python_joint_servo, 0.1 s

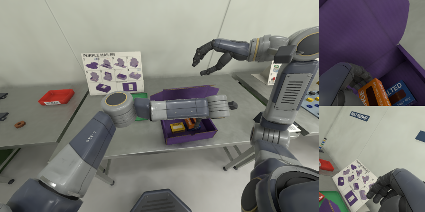R joints 47 72 -19 99 93 -90 -3, 468 -193 1159, 30 50 -81, 58 58 57, 26, tips 15 26 124, 21 68 125, 4 68 125, -13 69 122, -28 71 109. L joints -27 90 -88 65 53 -95 95, 442 -217 886, -1 0 -100, -100 -8 1, 71, tips 15 -4 124, 21 -89 125, 4 -90 126, -12 -90 122, -27 -86 110. Torso joints 467. Base. Head -6 45. Camera 115 -11 1331, 71 -7 -70, -10 -99 0
right.servo_j([0.827, 1.262, -0.333, 1.735, 1.622, -1.570, -0.060])
right.gripper.move(0.026)
right.move_thumb(0.015, 0.026, 0.124)
right.move_index(0.021, 0.068, 0.125)
right.move_middle(0.004, 0.068, 0.125)
right.move_ring(-0.013, 0.069, 0.122)
right.move_little(-0.028, 0.071, 0.109)
left.servo_j([-0.474, 1.574, -1.544, 1.128, 0.926, -1.656, 1.653])
left.gripper.move(0.071)
left.move_thumb(0.015, -0.004, 0.124)
left.move_index(0.021, -0.089, 0.125)
left.move_middle(0.004, -0.090, 0.126)
left.move_ring(-0.012, -0.090, 0.122)
left.move_little(-0.027, -0.086, 0.110)
torso.move(0.467)
base.move(0.000, 0.000, 0.000)
head.move(-0.102, 0.779)

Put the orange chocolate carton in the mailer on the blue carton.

right.servo_j([0.826, 1.256, -0.335, 1.740, 1.620, -1.568, -0.061])
right.move_index(0.021, 0.067, 0.125)
right.move_little(-0.028, 0.070, 0.109)
left.servo_j([-0.546, 1.539, -1.560, 1.010, 0.893, -1.591, 1.621])
left.gripper.move(0.056)
left.move_thumb(0.015, -0.017, 0.124)
left.move_index(0.021, -0.082, 0.125)
left.move_middle(0.004, -0.087, 0.125)
left.move_ring(-0.012, -0.088, 0.122)
torso.move(0.469)
head.move(-0.100, 0.778)
